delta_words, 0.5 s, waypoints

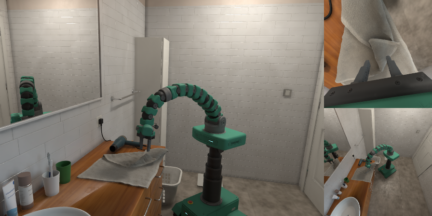R -95 522 1260, -6 100 -5, 84 3 -55, 46. Camera 799, 1 20 98, 100 -3 0

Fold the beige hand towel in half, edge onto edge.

R left 13 down 51 near 12 ccw 1 tipleft 1
